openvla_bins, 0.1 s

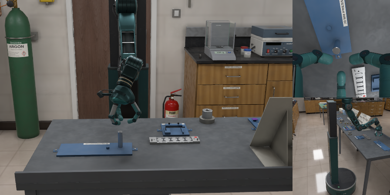R -95 105 1452, 0 95 30, 61 -24 75, 36, tips 0 -27 136, 23 13 136, -23 13 136. Base. Camera 640, 0 -96 -30

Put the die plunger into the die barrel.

126 130 127 128 136 130 62 128 128 128 128 128 128 128 128 128 128 128 128
